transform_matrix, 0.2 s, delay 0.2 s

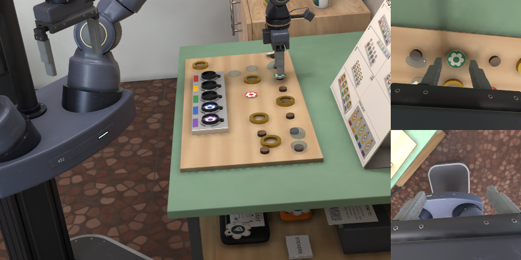R 336 -101 1133, 0 0 -100, 0 -100 0, 110. L 373 586 851, 0 0 -100, 62 -79 0, 48. Camera 1263 -812 1583, -58 65 -49, 78 62 -9
right matrix: 1.000 0.000 -0.001 0.336 0.000 -1.000 -0.002 -0.101 -0.001 0.002 -1.000 1.133; gripper: 0.110
left matrix: 0.787 0.617 -0.001 0.373 0.617 -0.787 -0.001 0.586 -0.001 0.000 -1.000 0.851; gripper: 0.048

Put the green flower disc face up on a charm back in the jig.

right matrix: 1.000 -0.002 -0.001 0.336 -0.002 -1.000 -0.002 -0.101 -0.001 0.002 -1.000 1.133
left matrix: 0.787 0.617 -0.001 0.373 0.617 -0.787 -0.001 0.585 -0.001 0.000 -1.000 0.849
